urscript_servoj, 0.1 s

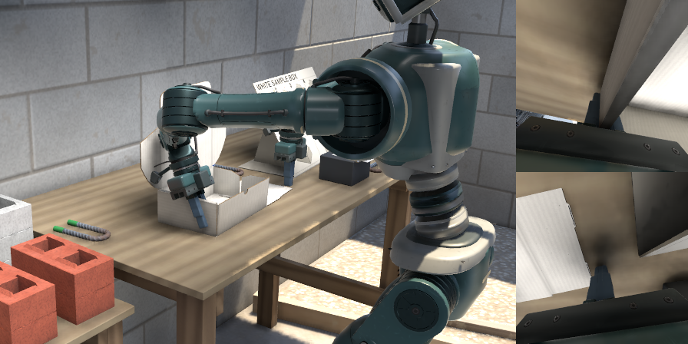R joints 92 53 -119 95 -91 62 -141, 461 -301 792, 0 0 -100, 6 -100 0, 0. L joints 86 23 -112 75 -67 81 -132, 442 128 810, -41 -2 -91, 4 -100 0, 9. Torso joints 371. Base. Camera -424 1324 1398, 50 -82 -30, -85 -53 4
servoj([1.5979, 0.9163, -2.0856, 1.6510, -1.5966, 1.0754, -2.4661]) # right
rq_move(255) # right
servoj([1.5059, 0.4048, -1.9607, 1.3021, -1.1735, 1.4224, -2.2983]) # left
rq_move(234) # left
set_torso([0.371])
set_base([0.000, 0.000, 0.0000])

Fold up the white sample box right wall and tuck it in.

servoj([1.5870, 0.9066, -2.0877, 1.6458, -1.6044, 1.0619, -2.4564]) # right
servoj([1.4963, 0.3960, -1.9626, 1.2828, -1.1662, 1.4342, -2.3100]) # left
rq_move(240) # left
set_torso([0.370])
set_base([0.000, 0.000, -0.0001])
